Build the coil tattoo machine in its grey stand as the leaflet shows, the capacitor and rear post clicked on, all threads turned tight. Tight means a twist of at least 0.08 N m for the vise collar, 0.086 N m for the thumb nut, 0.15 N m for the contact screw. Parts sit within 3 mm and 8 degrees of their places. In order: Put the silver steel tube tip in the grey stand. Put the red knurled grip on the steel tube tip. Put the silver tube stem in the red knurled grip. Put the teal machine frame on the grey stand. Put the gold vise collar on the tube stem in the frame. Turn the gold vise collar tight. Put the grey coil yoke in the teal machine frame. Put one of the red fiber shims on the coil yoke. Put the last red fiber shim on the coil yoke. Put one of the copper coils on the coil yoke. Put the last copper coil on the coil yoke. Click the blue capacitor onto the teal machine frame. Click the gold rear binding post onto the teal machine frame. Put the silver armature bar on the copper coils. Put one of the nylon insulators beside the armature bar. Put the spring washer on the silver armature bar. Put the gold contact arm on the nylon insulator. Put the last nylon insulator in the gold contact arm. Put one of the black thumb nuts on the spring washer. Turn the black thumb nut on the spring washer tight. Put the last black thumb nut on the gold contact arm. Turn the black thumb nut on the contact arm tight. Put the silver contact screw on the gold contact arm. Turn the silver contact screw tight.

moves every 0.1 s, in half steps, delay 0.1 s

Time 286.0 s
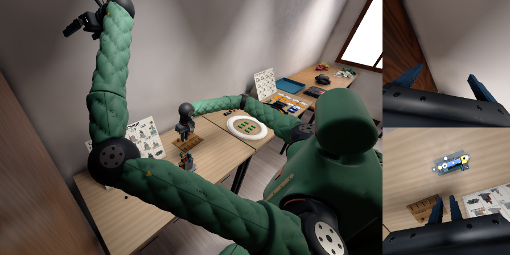C537 R499690470499600501420499440017e604652535 L395543443415546524538524589110e462584324

R501532608500516500500e544500510
R501540602500514500500
R503548601502514499500
R502558597500514500500
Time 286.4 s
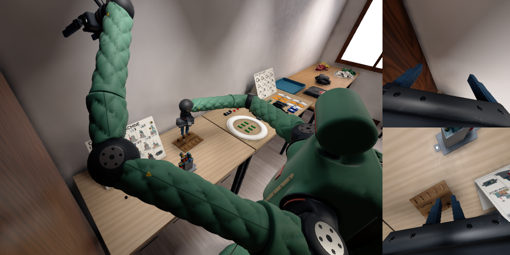C537 R499700497500600500413500451023e619652538 L394543443415547524538524589110e462584324

R500568588500514500500
R501578580500512500500
R500584567500510500500
R501580548503508500500
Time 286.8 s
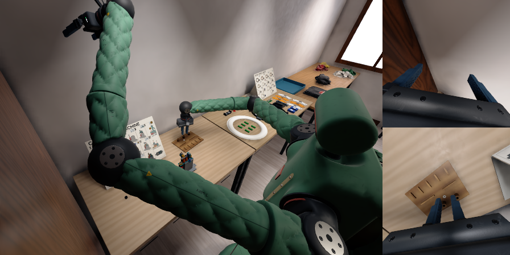C537 R499715514500600499409500459023e623656538 L395543443415547524538524589110e462584324

R501570530
R501550514e486520493
R502536506e485512494
R501518502
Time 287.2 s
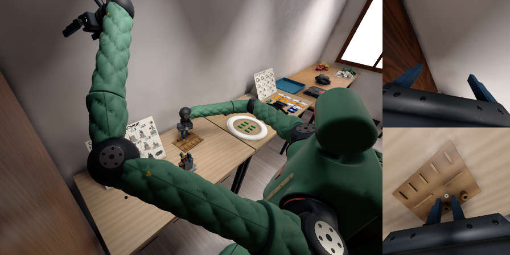C537 R499729520500600500408500461023e625661537 L395543443415547524538524589110e462584323

R500508500
hold
R500498497
hold
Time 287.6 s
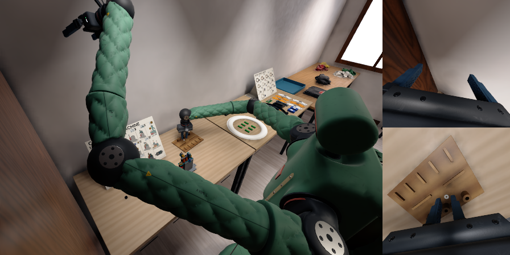C537 R499731521500600500408500461023e625661537 L395543443415547524538524589110e462584323

hold
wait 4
R502508496
R502516496
R500518497
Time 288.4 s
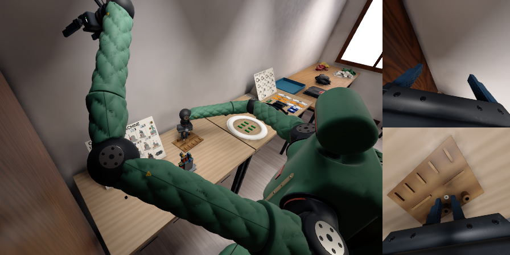C537 R499732521500600500408500461023e624661537 L395543443415547524538524589110e462584323

R500514497
R500508497
R500502497
hold
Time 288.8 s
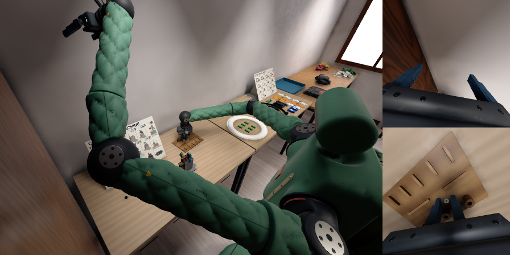C537 R499736520500600500408500461023e624663536 L395543443415547524538524589110e462584323

R502498499500500500486
hold
hold
hold
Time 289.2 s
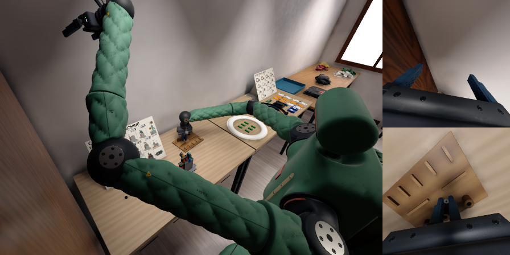C537 R499736520500600500408500461011e624663536 L395543443415547524538524589110e462584323

hold
R500498497
R500498497500500500497
R500498497500500500506
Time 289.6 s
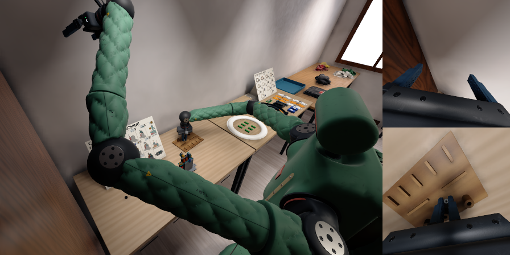C537 R499736520500600500408500461011e624663536 L395543443415547524538524589110e462584323

hold
hold
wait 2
R500486497
R502472496
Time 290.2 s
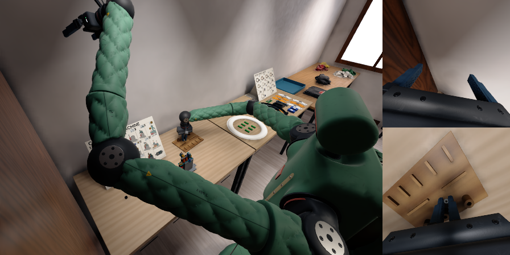C537 R499736520500600500408500461011e624663536 L395543443415547524538524589110e462584323

R501448489
R501430479500498500500
R500414462500494500500
R500410446500492500500
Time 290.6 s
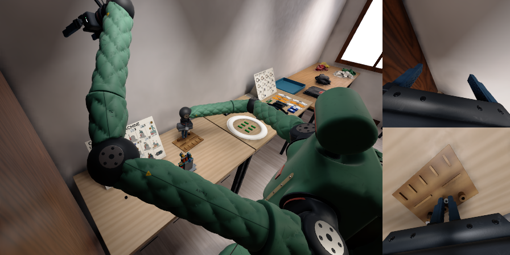C537 R499725518500600500408500460011e624660537 L395543443415547524538524589110e462584323

R497414433500490500500
R496420423499488498500
R497432417499486498500e458488496
R496438410500486500500e454490494
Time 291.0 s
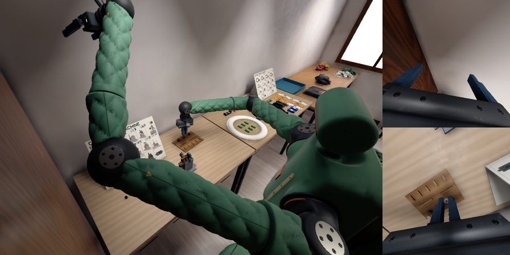C537 R499707503500600500412500452011e621656538 L394543442415547524538524589110e462584323

R497442402500486500500e447490492
R497450402500486500500
R498458396499484498500
R496464394499486498500
